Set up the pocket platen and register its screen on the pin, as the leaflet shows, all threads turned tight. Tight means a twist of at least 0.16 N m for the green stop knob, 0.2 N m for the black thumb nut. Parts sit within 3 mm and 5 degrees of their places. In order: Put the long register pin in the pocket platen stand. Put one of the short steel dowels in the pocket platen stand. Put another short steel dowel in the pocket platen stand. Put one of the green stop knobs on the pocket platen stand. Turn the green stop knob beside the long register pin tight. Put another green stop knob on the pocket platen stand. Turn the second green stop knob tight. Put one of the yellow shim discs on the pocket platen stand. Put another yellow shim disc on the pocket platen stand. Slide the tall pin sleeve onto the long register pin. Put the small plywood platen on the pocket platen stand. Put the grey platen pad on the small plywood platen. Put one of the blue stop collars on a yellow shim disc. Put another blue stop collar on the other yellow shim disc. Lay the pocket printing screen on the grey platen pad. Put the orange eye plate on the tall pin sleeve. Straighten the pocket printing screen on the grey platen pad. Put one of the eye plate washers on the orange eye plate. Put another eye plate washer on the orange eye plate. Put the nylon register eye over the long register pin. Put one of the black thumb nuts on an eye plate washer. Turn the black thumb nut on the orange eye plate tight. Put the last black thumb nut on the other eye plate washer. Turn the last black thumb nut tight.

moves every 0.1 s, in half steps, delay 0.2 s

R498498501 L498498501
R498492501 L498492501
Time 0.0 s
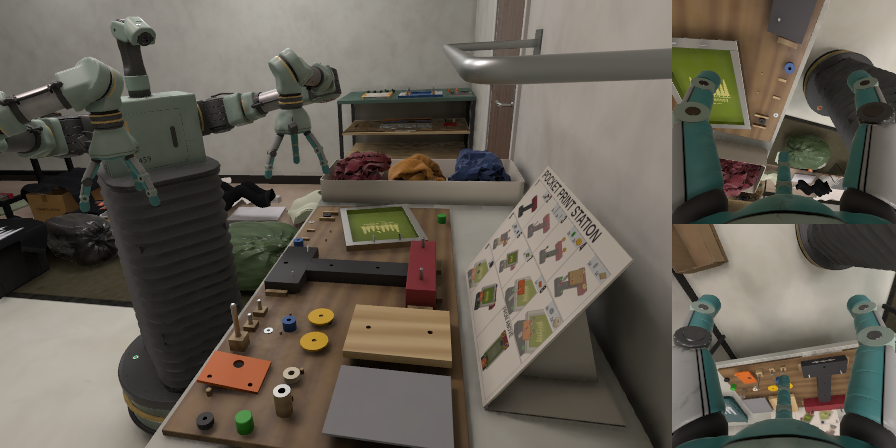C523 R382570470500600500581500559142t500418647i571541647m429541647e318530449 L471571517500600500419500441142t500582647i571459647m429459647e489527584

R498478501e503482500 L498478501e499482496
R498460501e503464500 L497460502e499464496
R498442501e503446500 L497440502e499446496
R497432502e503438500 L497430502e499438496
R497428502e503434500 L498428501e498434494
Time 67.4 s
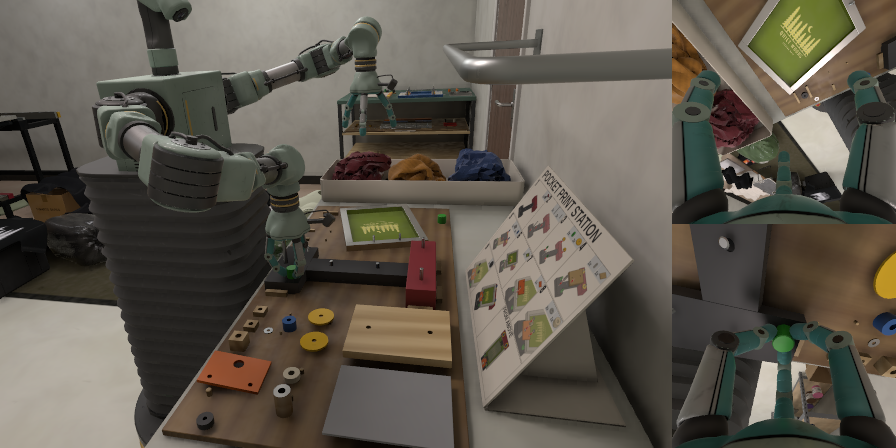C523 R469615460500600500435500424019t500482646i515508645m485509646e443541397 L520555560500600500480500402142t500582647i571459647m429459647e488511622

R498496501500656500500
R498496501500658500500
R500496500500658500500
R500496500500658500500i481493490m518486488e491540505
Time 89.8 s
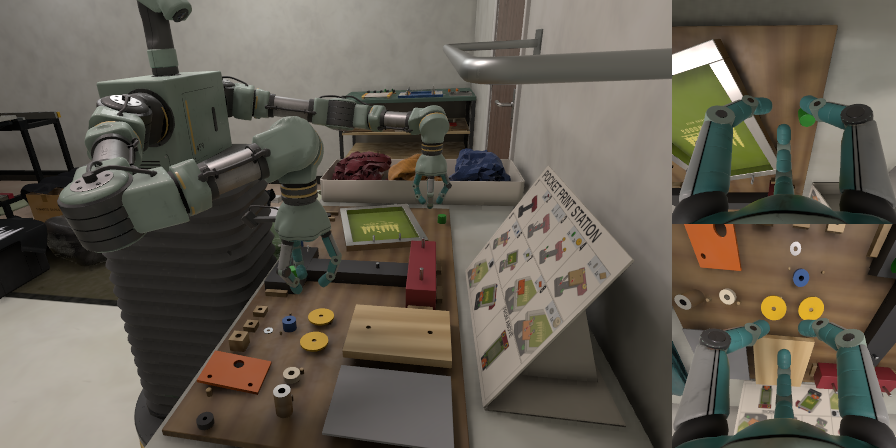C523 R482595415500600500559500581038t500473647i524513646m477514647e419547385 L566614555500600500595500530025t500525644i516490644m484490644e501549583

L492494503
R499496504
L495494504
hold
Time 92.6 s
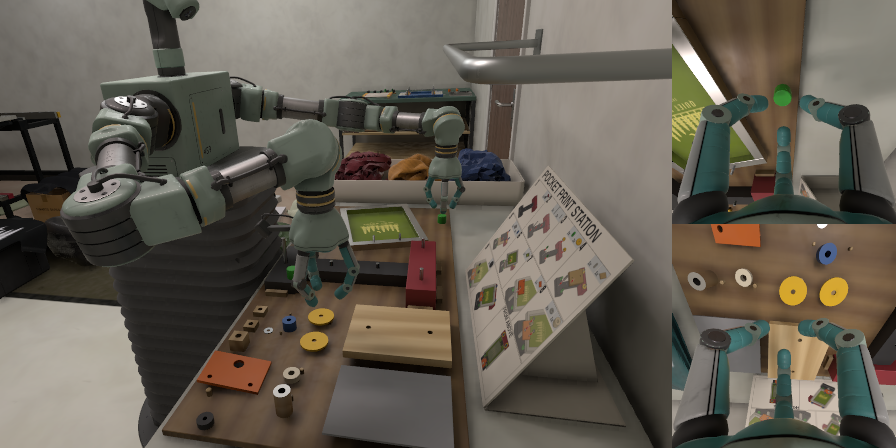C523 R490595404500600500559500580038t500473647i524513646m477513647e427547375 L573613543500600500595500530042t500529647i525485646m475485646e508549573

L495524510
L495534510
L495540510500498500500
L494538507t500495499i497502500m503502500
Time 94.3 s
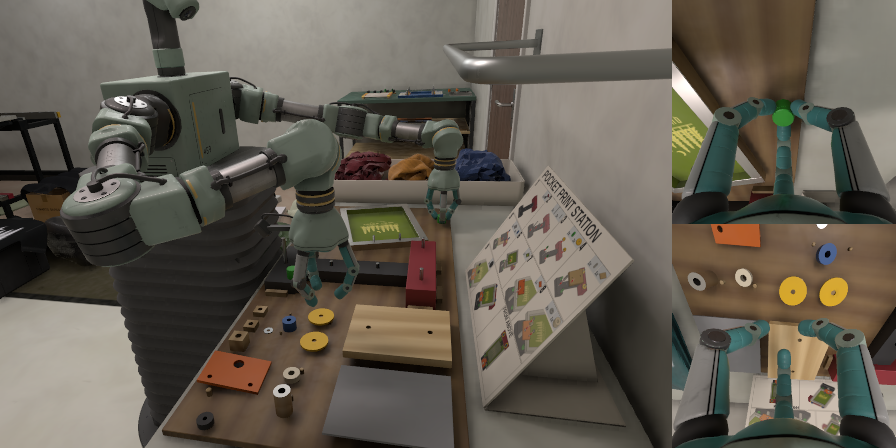C523 R490595404500600500559500580038t500473647i524513646m477513647e427547375 L573622545500600500595500531020t500517646i516491646m484491646e507554571

L494492502
L492486501
L482474496499498498500
L467464486500494500500
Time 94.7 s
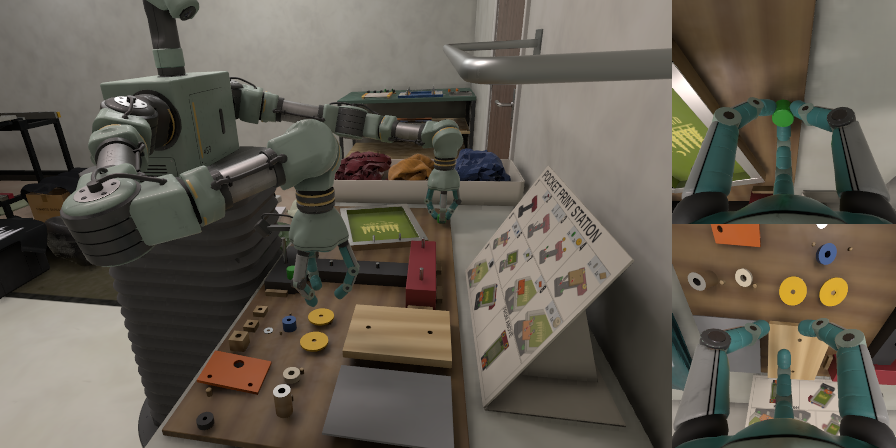C523 R490595404500600500559500580038t500473647i524513646m477513647e427547375 L573622545500600500595500531019t500517646i516491646m485491646e507553571

L441454473500488500500
L417448458500482500500
L391448446500476500500
L370450435498472501500e490496555
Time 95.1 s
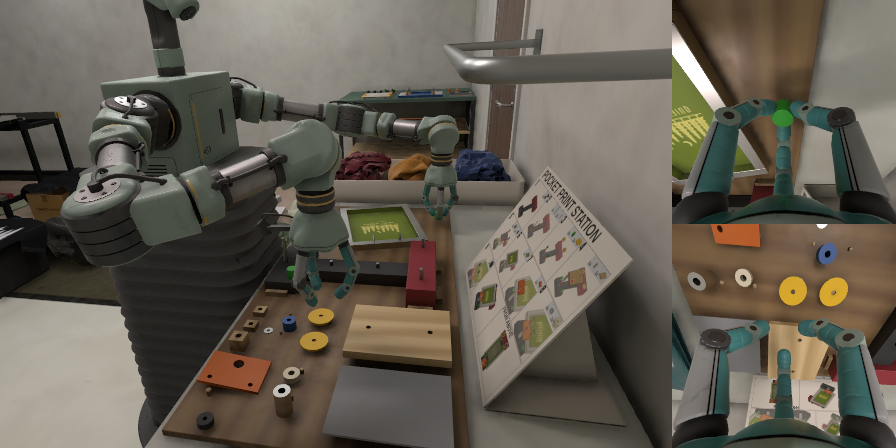C523 R490595404500600500559500580038t500473647i524513646m477513647e427547375 L568617542500600500594500535019t500517646i516491646m485491646e507553580

L357456429499470503500e490502538
L349460425499468503500
L346466422499468503500
L345468420499466503500e502504489
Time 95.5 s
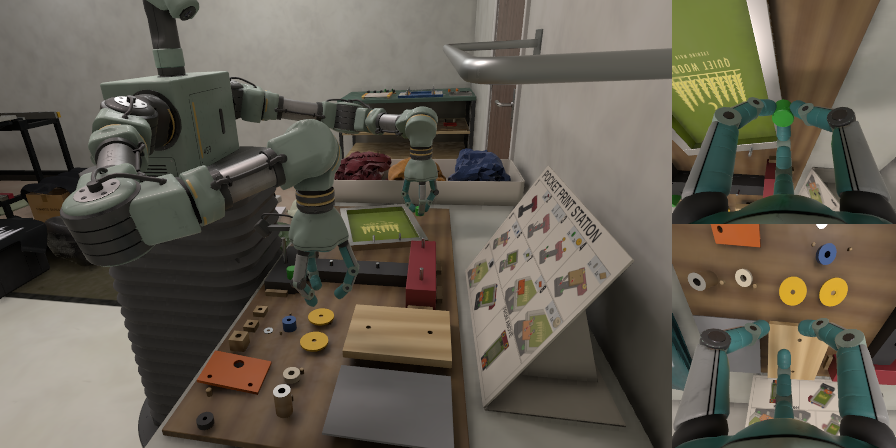C523 R490595404500600500559500580038t500473647i524513646m477513647e426546375 L549610532501600500588499548019t500516646i516491646m485491646e505553588

L347474420501466502500
L347478420501466502500e510500458
L345482420501468502500e511506443
L345486418498468501500e511504432
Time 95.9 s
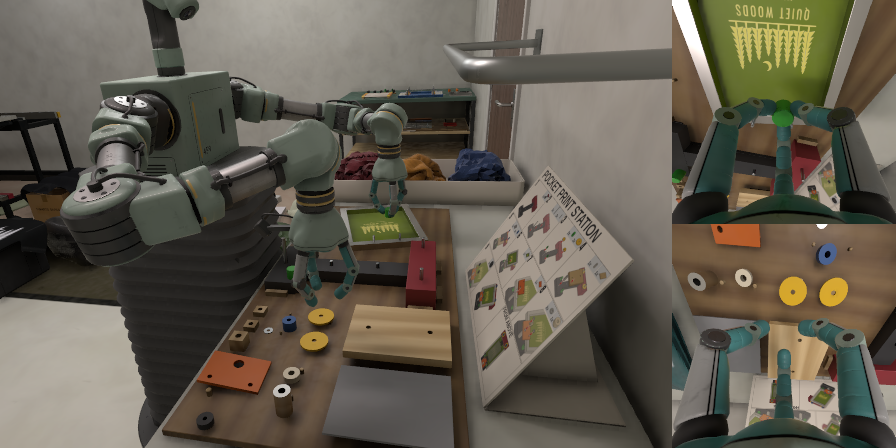C523 R490595404500600500559500580038t500473647i524513646m477513647e427547375 L526605520501600500578499563019t500516646i516491646m485491646e505554586

L345492420498468501500e508514416
L348496421499468503500e507508404
L354500426501468502500e503514397
L364504431501470502500e500508396
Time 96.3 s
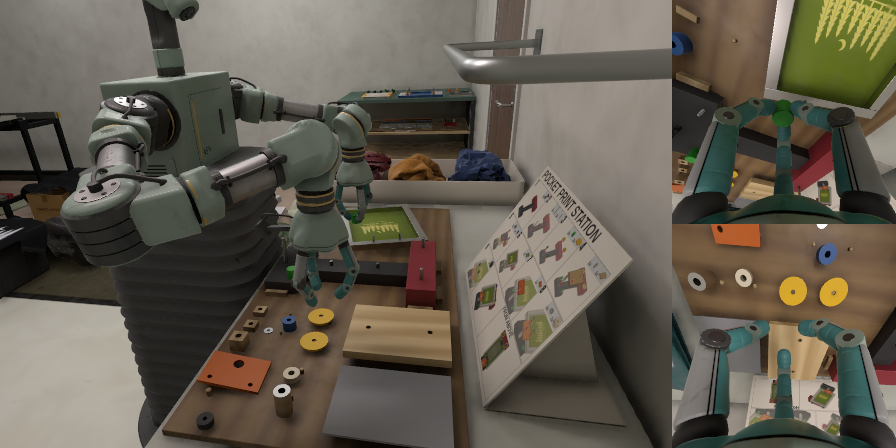C523 R490595404500600500559500580038t500473647i524513646m477513647e427547375 L502604507501600500566499575019t500517646i516491646m485491646e507555574

L385508442500474500500e495512406
L409512455498480501500m514510492e491514424
L438512471498486501500e490518450
L462508484
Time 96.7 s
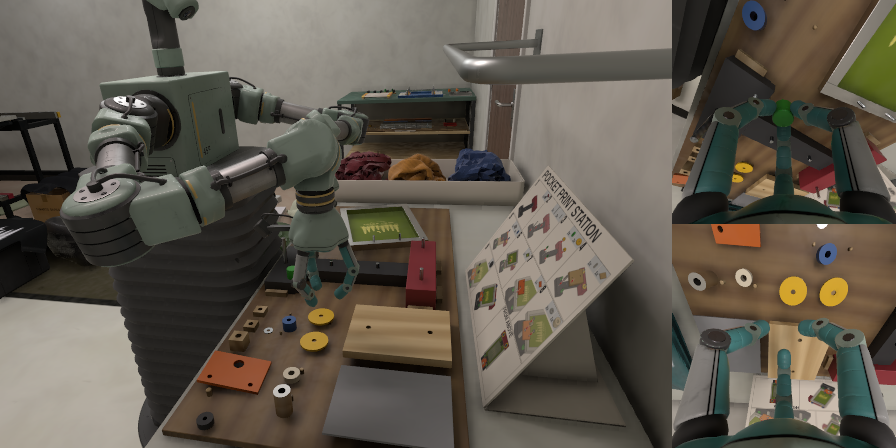C523 R490595404500600500559500580038t500473647i524513646m477513647e427547375 L482605496501600501554499584019t500517646i516491646m485491646e507556559

L481506494
L491502499
hold
hold
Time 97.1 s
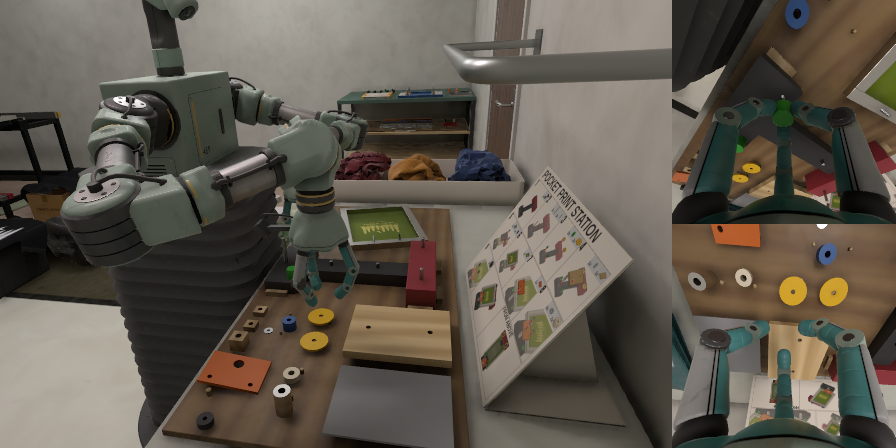C523 R490595404500600500559500580038t500473647i524513646m477513647e427547375 L476606493500600500550500587019t500517646i516491646m484491646e506558555

hold
hold
hold
L499498503
L499500503
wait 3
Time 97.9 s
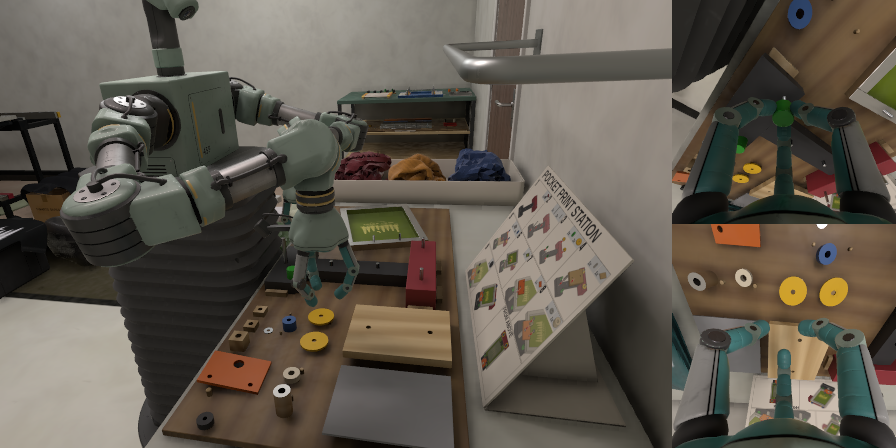C523 R490595404500600500559500580038t500473647i524513646m477513647e427547375 L476607493500600500550500587019t500517646i516491646m484491646e506559555

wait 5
L501504502
L503510501
L503520501
L501526502
L500524500
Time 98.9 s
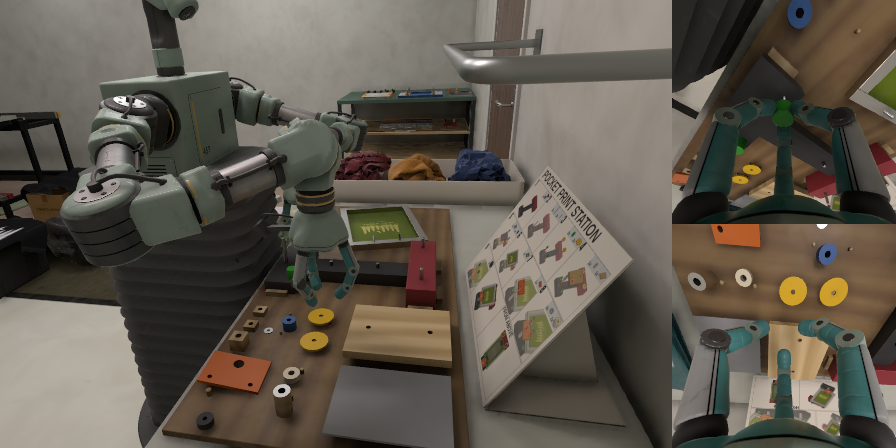C523 R490595404500600500559500580038t500473647i524513646m477513647e427547375 L476608492500600500550500587019t500517646i516491646m484491646e505559555

L498518501
L499510503
hold
hold
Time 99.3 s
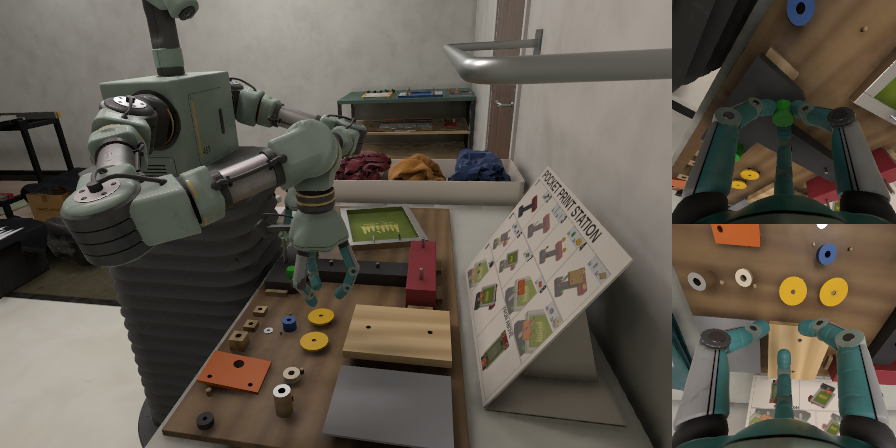C523 R490595404500600500559500580038t500473647i524513646m477513647e427547375 L476612492500600500550500587019t500517646i516491646m484491646e505562556

Li485510491m514509492
hold
hold
L499502503t500486493i482511490m517511490
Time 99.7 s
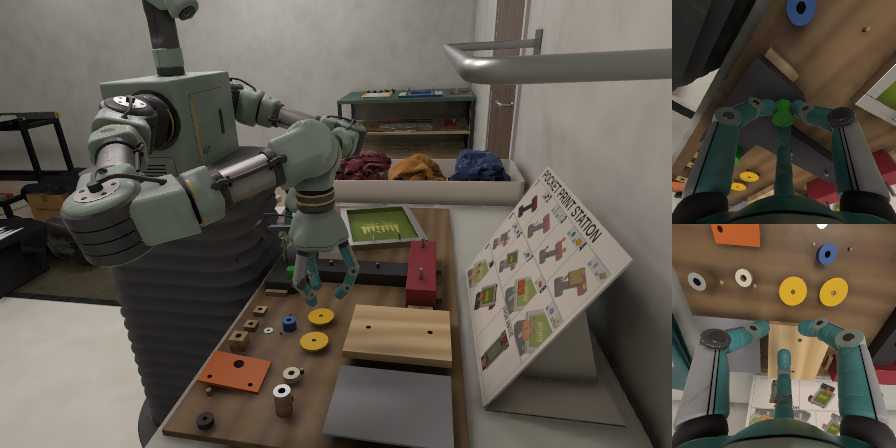C523 R490595404500600500559500580038t500473647i524513646m477513647e427547375 L476612492500600500550500587019t500517646i516491646m484491646e504562556

L499506503i482512489m518511489
L499510503t500485492
L499510503500508500500e503492501
L501506502500548500500i481511489e510468498
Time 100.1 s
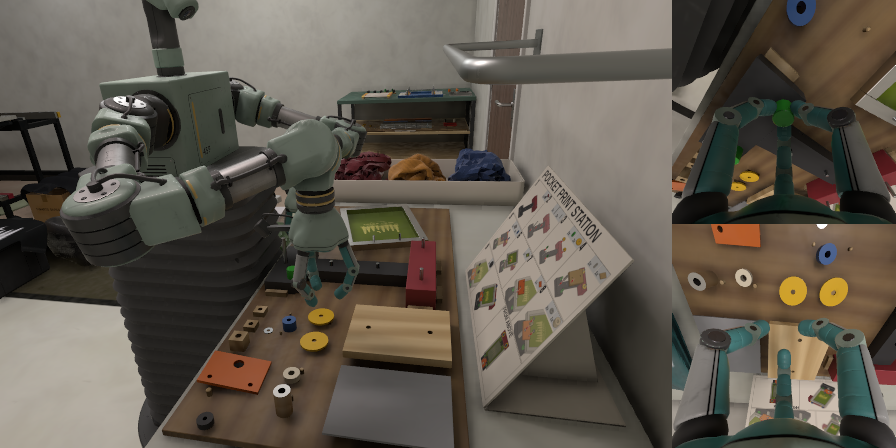C523 R490595404500600500559500580038t500473647i524513646m477513647e427547375 L476613492500600500550500587019t500517646i516491646m485491646e504563556

L501502502500592500500t500485493
L501502502500630500500
L501502502500650500500
L501500502500658500500
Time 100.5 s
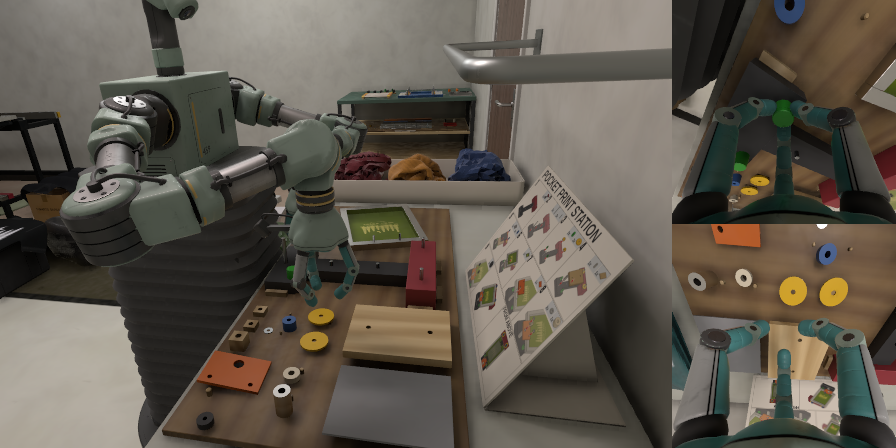C523 R489595404500600500559500580038t500473647i524513646m477513647e427546375 L476614492500600500571500570019t500516646i516491646m485491646e506557556

L501500502500660500500
L501500502500660500500
L501500502500660500500
L501500502500660500500
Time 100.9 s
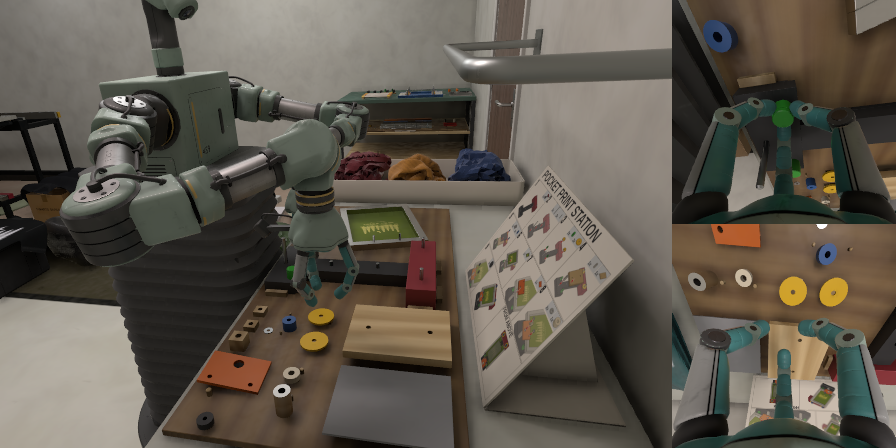C523 R489595404500600500559500580038t500473647i524513646m477513647e427547375 L476614492500600500600500495019t500516646i516490646m484491646e508547554

L501500502500660500500
L501500502500660500500t500486493i482514489
L501500502500658500500e502452487
L501500502500658500500
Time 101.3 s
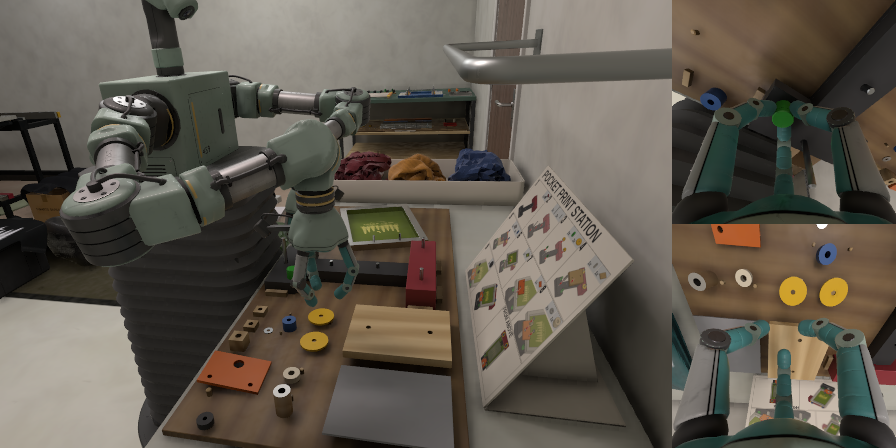C523 R489595404500600500559500580038t500473647i524513646m477513647e427547375 L476614492500600500563500422019t500516646i515490646m484491646e509537551

L500502500498658501500
L500502500498660501500
L499500503498660501500
L499500503499662498500
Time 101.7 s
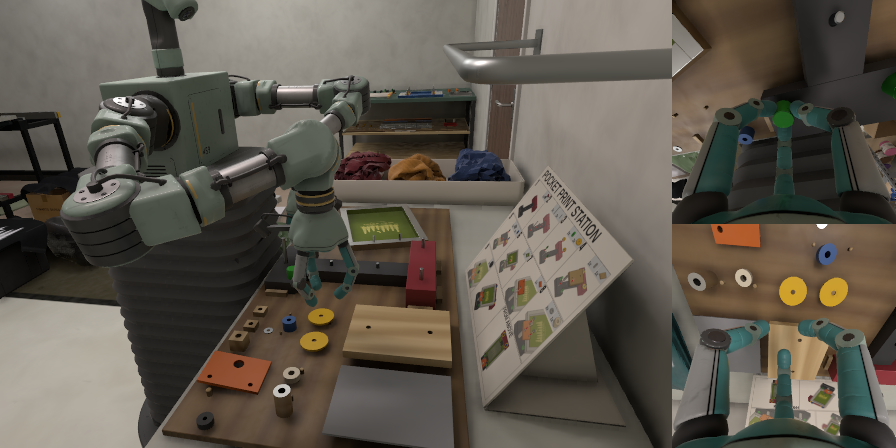C523 R490595404500600500559500580038t500473647i524513646m477513647e427547375 L476614492500600500485500401019t500516646i515490646m483492646e509530549

L499500503499662498500i484514490m520510489
L499502503500662500500
L499502503500660500500
L499500503500660500500
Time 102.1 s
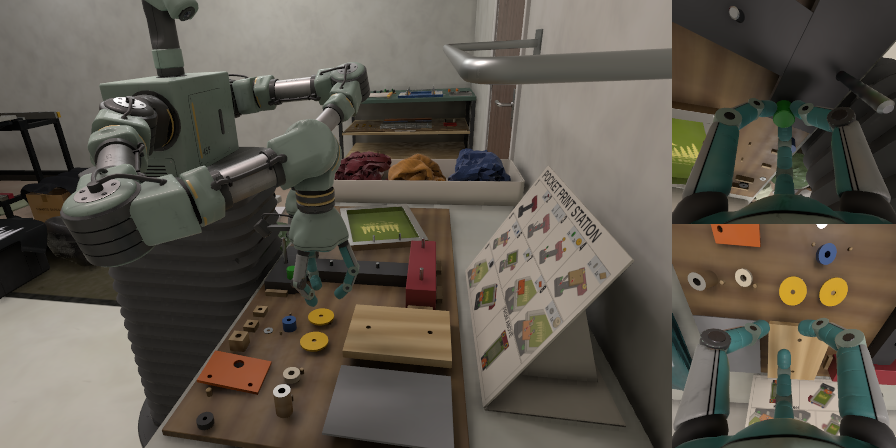C523 R490595404500600500559500580038t500473647i524513646m477513647e427547375 L476614492500600500416500446019t500517646i515491646m484492646e507521545

L499502503500662500500
L499502503500662500500
L499500503500662500500
L499500503500662500500
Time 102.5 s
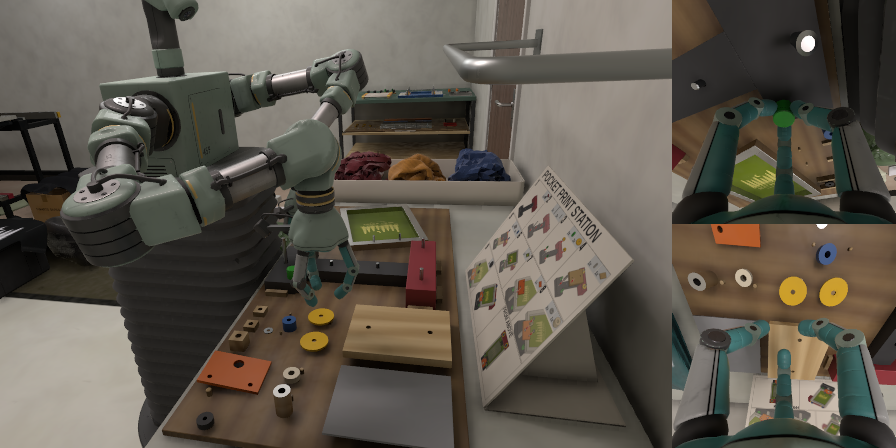C523 R490595404500600500559500580038t500473647i524513646m477513647e427547375 L476614492500600500404500528019t500517646i515491646m484492646e505514541

L499502503500656500500
L499502503500618500500
L499502503500572500500
L499500503500534500500
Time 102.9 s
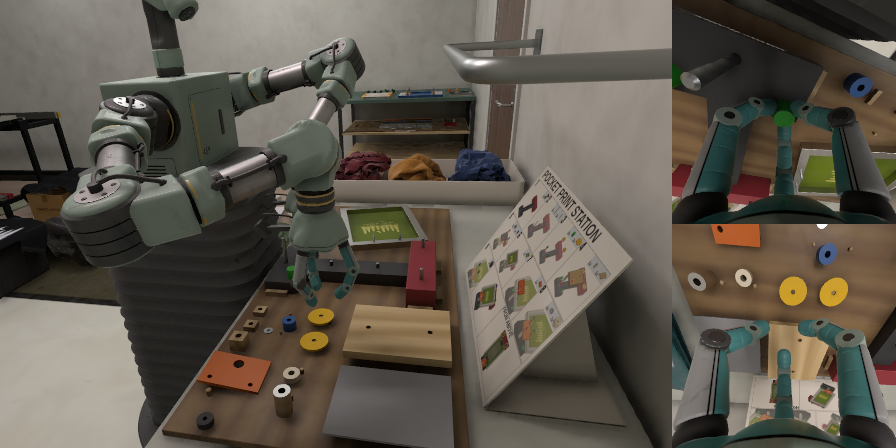C523 R490595404500600500559500580038t500473647i524513646m477513647e427547375 L476614492500600500456500590019t500517646i516492646m484491646e502508537

hold
hold
hold
hold
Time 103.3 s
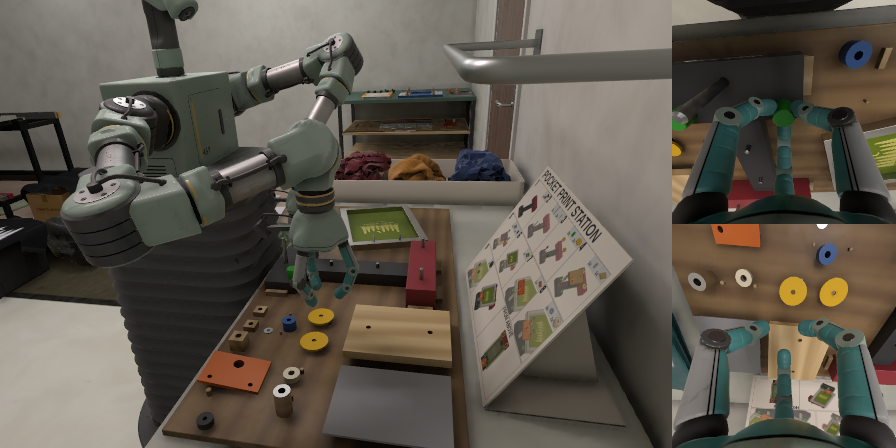C523 R490595404500600500559500580038t500473647i524513646m477513647e427547375 L476614492500600500477500597019t500517646i516492646m485491646e502507537

L499502503500500500500t500488494i485510491m514508492
L499502503500490500500t500495498i494504497m506503497
L499502503500452500500t500501500i501500500m499500500
L499502503500410500500t500502500i501499500m498499500
L499502503500374500500t500503500i502498500m497499500
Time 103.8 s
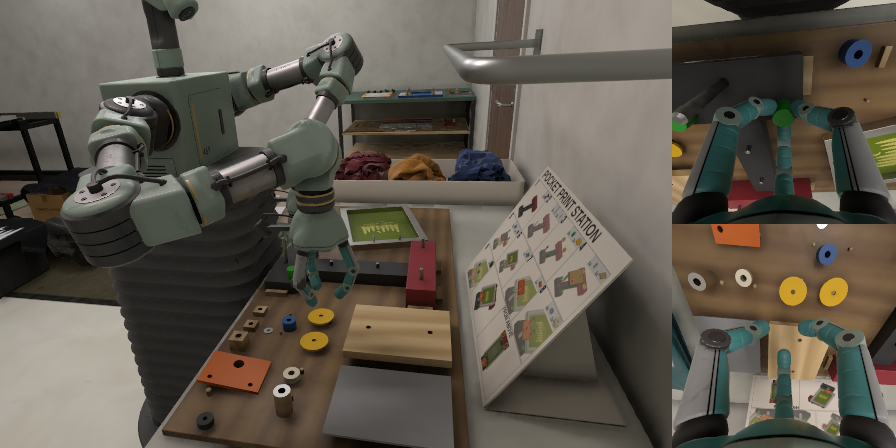C523 R490595404500600500559500580038t500473647i524513646m477513647e427547375 L476614492500600500475500597020t500517646i517491646m484491646e502508537

L499500503500354500500t500504500i503498500m496498500
L498498501500348500500t500507500i506496500m495497501
L496496501500344500500t500506500m495497501
L496496501500344500500i503497500
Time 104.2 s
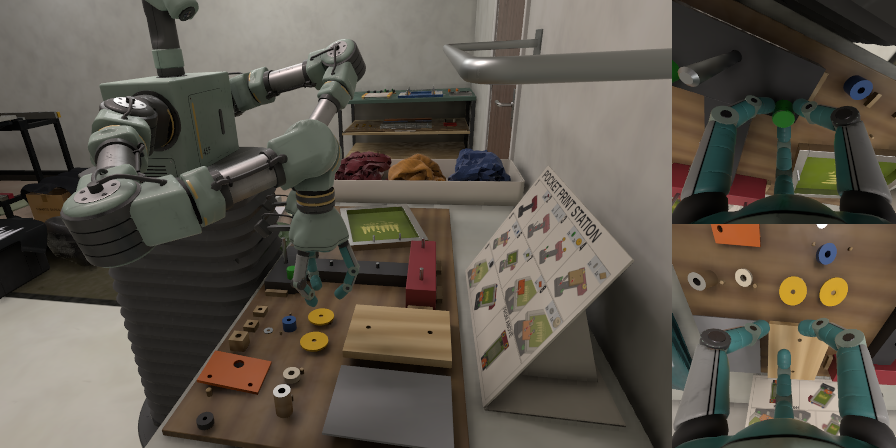C523 R490595404500600500559500580038t500473647i524513646m477513647e427547375 L477615492500600500422500563028t500522646i520490646m481489646e505513540

L499498503500344500500
L499498503500344500500
L499498503500342500500
L499498503499342498500
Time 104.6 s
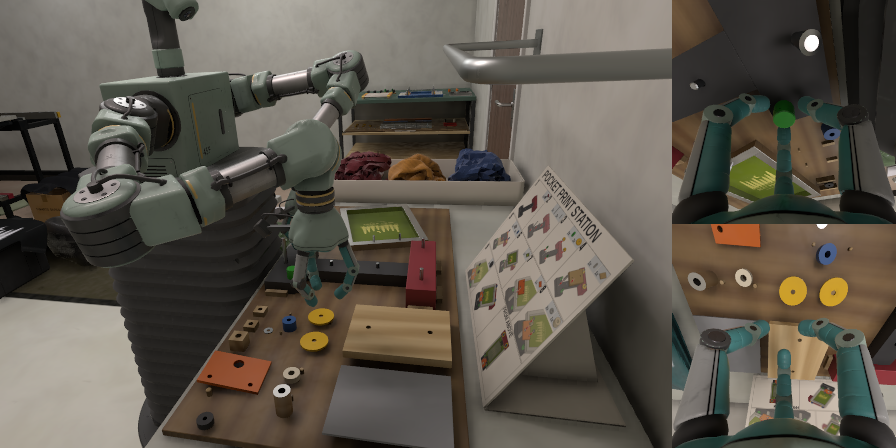C523 R490595404500600500559500580038t500473647i524513646m477513647e427547375 L476615492500600500401500485038t500527646i524486646m477487647e507520545

L499498503500342500500
L498498501500344500500
L498498501500344500500
L498498501502344499500
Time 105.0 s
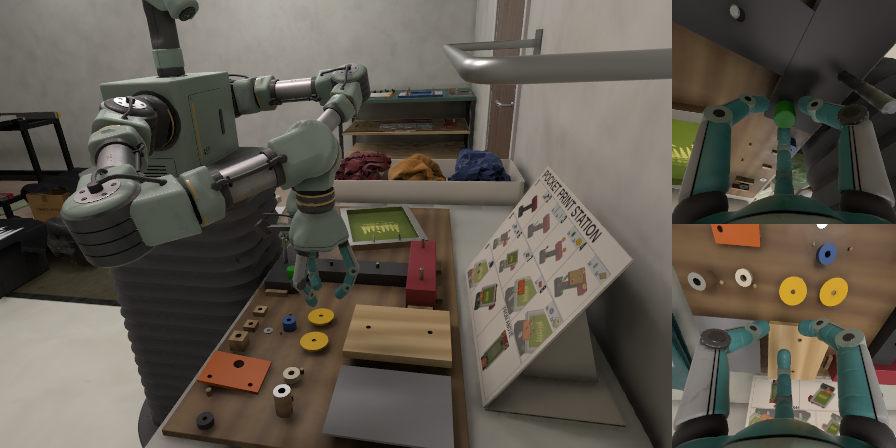C523 R490595404500600500559500580038t500473647i524513646m477513647e427547375 L476615492500600500445500417038t500527646i524486646m477487647e509528548

L499498503502344499500
L499498503500344500500
L499498503499344498500
L497498503499342498500
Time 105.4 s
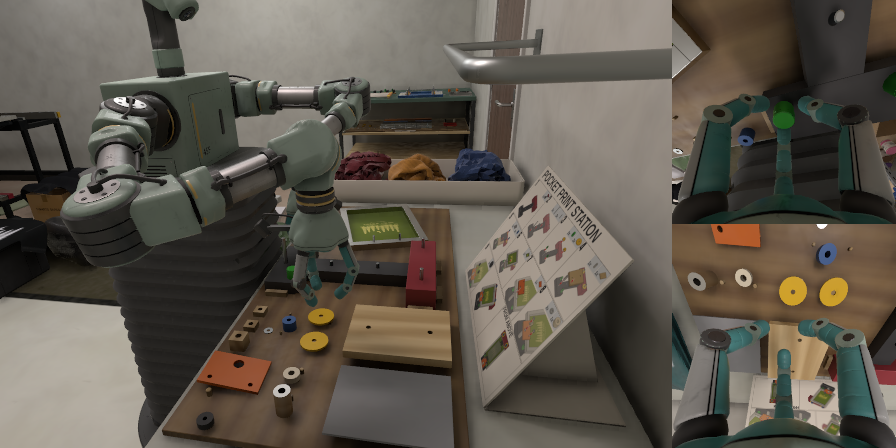C523 R490595404500600500559500580038t500473647i524513646m477513647e427547375 L476615492500600500525500403038t500527646i524486646m477487647e509537551

L497498503500342500500
L498498501500342500500
L498498501500344500500
L498498501500344500500
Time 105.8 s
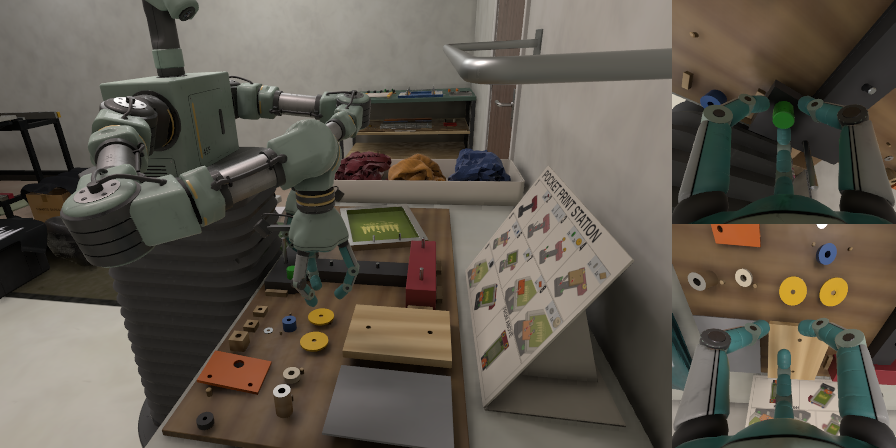C523 R490595404500600500559500580038t500473647i524513646m477513647e427547375 L476615492500600500588500453038t500527646i524486646m477487647e508546554

L499498503500344500500
L499498503500344500500
L499498503500352500500t500496500i497502500m504502500
L499498503500390500500i496502500
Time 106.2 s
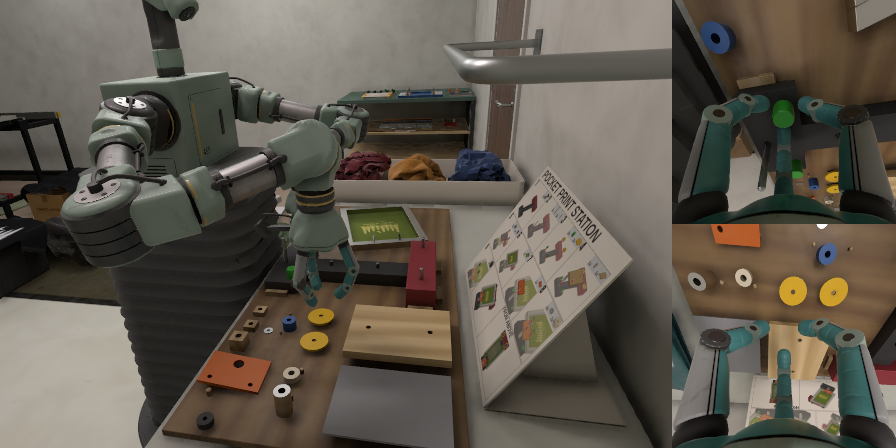C523 R490595404500600500559500580038t500473647i524513646m477513647e427547375 L476615492500600500594500534038t500527646i524486646m477487647e506556555

Lt500496500m504503500
L499498503500476500500t500496500i496502500m504503500
L499498503500502500500t500496500i496502500m504503500
L498498501500548500500t500496500i496502500m505502500
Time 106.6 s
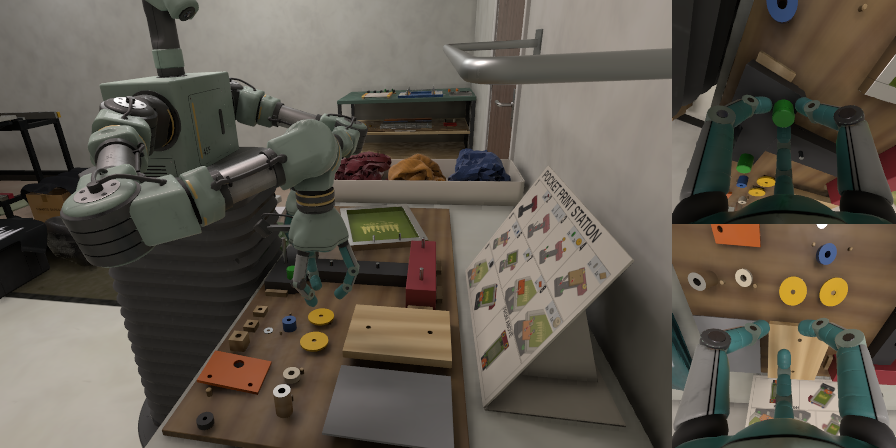C523 R490595404500600500559500580038t500473647i524513646m477513647e427547375 L476615492500600500561500579029t500523646i521488646m481489647e505561556

L498498501500592500500t500496500i496502500m505502500
L499498503500630500500t500496500i501500500m501500500
L499498503500646500500t500495498i493505497m507504496
L499498503500654500500t500489494i486510492m515509491
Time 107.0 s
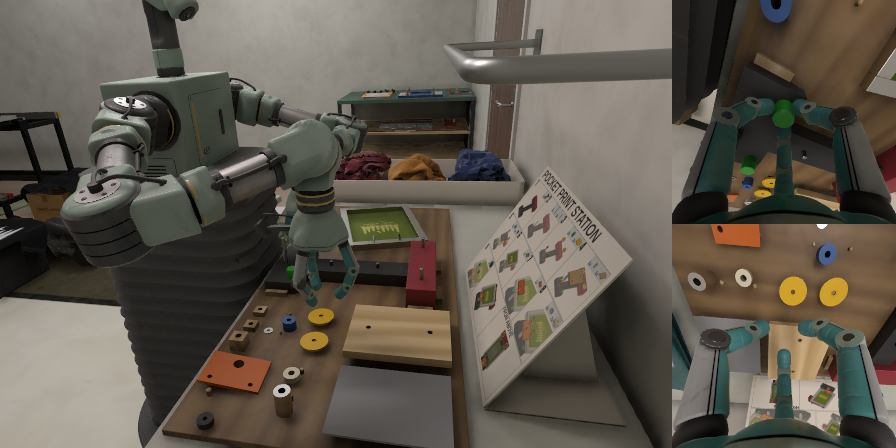C523 R490595404500600500559500580038t500473647i524513646m477513647e427547375 L476615492500600500580500561022t500519647i517489647m484491647e506557555

L498498501500656500500t500485491i479513487m521512486
L498496501500656500500t500486492i481512488m521511487
L499496503498656501500t500486493
L499496503498656501500
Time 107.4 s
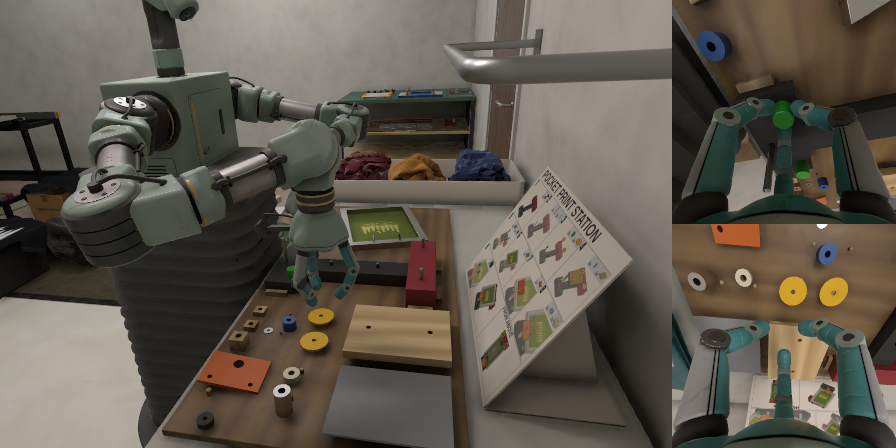C523 R490595404500600500559500580038t500473647i524513646m477513647e427547375 L476615492500600500599500484019t500517645i516491646m485492646e508547553

L499496503498656501500
L499496503500656500500
L499496503500656500500
L499496503500656500500
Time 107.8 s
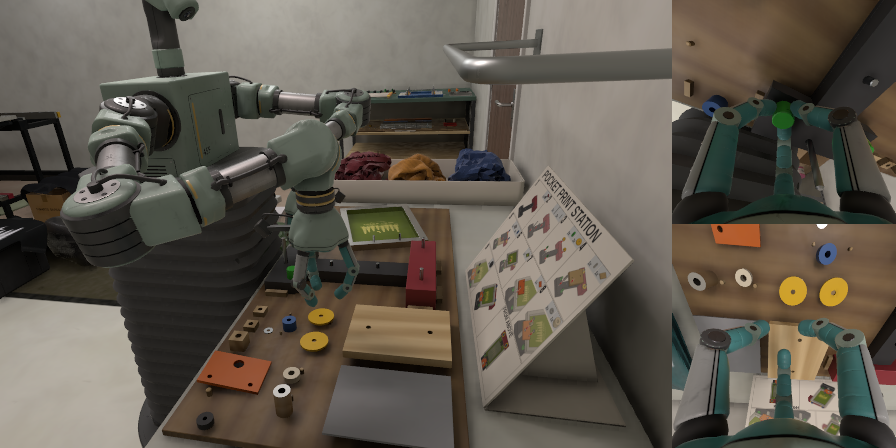C523 R490595404500600500559500580038t500473647i524513646m477513647e427547375 L476615492500600500555500416019t500517645i516491646m485492646e509537551

L499496503500656500500
L499496503500658500500
L501496502498658501500
L501496502498658501500
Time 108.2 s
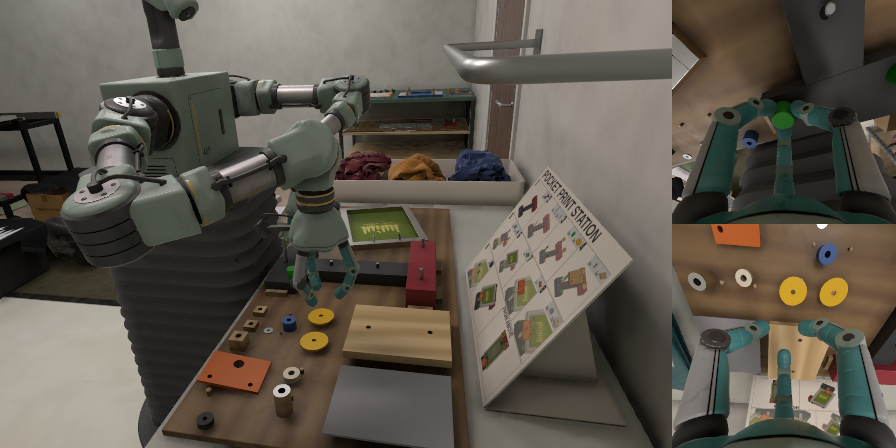C523 R490595404500600500559500580038t500473647i524513646m477513647e427547375 L476615492500600500475500403019t500517646i516491646m485492646e508528548

L501494502498656501500i482510490
L501494502500656500500
L501496502499656498500
L501496502499656498500
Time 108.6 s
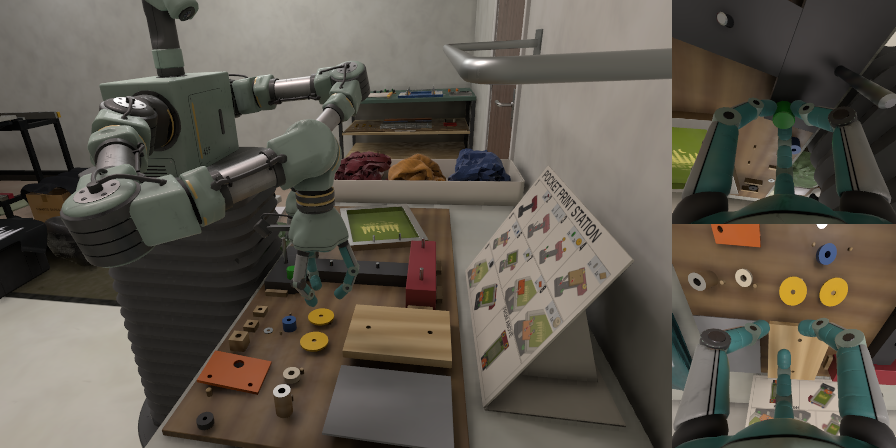C523 R490595404500600500559500580038t500473647i524513646m477513647e427547375 L476615492500600500411500454019t500517646i515491646m485492646e507521544

L501496502500656500500
L501496502500656500500
L501496502500656500500
L501494502498658501500
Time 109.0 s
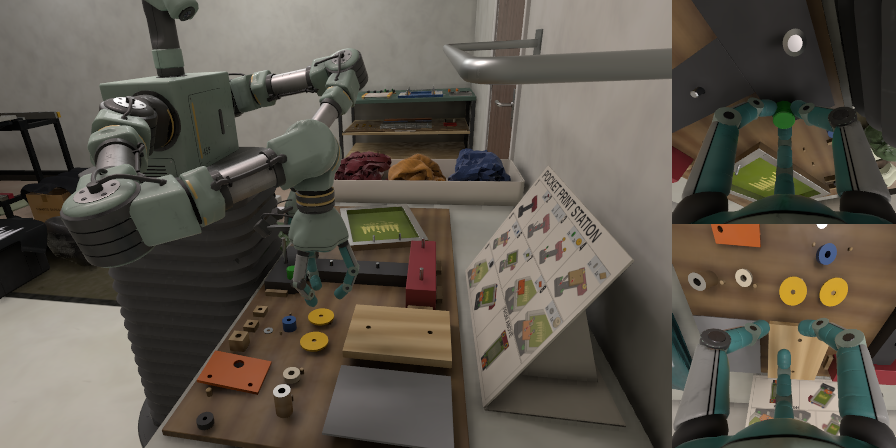C523 R490595404500600500559500580038t500473647i524513646m477513647e427547375 L476615492500600500406500535019t500517646i516491646m485492646e505514540

L500494500500650500500
L500494500500612500500
hold
hold
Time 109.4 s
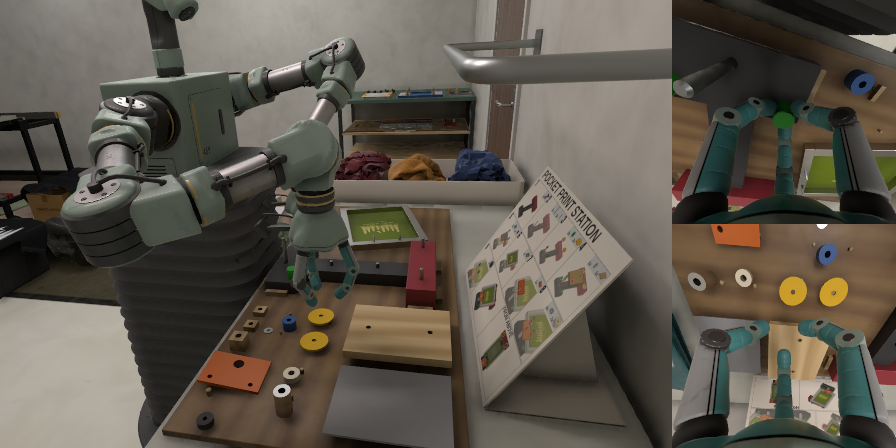C523 R490595404500600500559500580038t500473647i524513646m477513647e427547375 L476615492500600500461500592019t500517646i516491646m485492646e502508536

hold
hold
hold
Lt500489495i486507493m516507492
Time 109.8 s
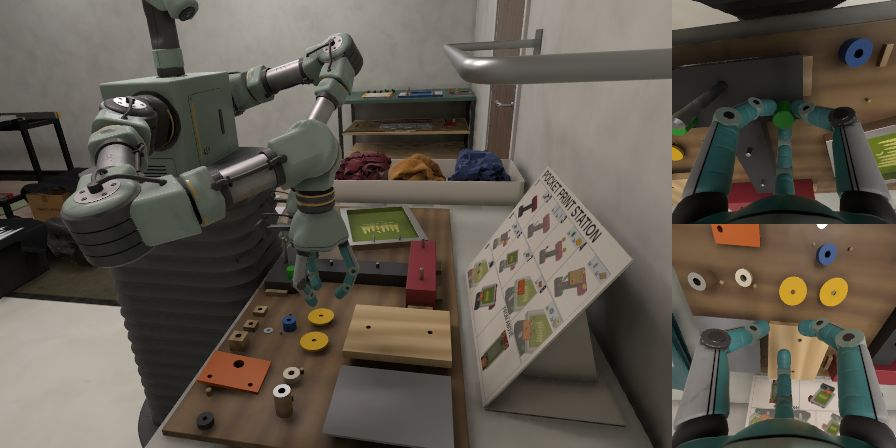C523 R490595404500600500559500580038t500473647i524513646m477513647e427547375 L476615492500600500480500598019t500517646i516491646m485492646e502507536

L500496500500490500500t500496499i495502498m506503498
L500496500500452500500t500501500i501500500m499500500
L498496501499408498500t500502500i502499500m498499500
L499496503499372498500t500503499i502498499m497498499
L497498503499354498500t500503499i503497499m496498499
